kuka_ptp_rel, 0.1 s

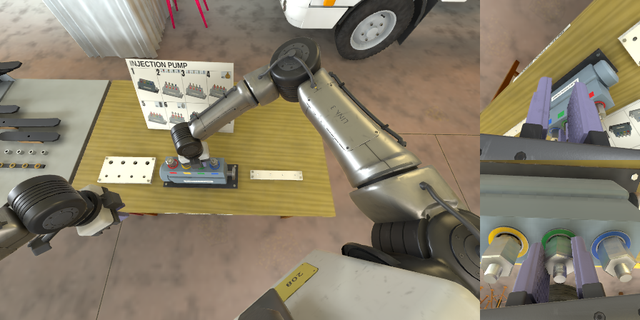R joints 89 18 -117 96 86 -63 -78, 491 -44 182, 0 0 -100, -39 -92 0, 26. L joints 103 49 -111 124 90 -76 -17, 424 204 319, 0 0 -100, 100 -2 0, 20. Torso joints 446. Base. Camera 207 -33 790, 31 -21 -93, -57 -82 0

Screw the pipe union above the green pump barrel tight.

R: PTP_REL {A1 -0.51, A2 0.18, A3 0.71, A4 -0.06, A5 -0.43, A6 -0.64, A7 10.97}
R: GRIP(0.0)
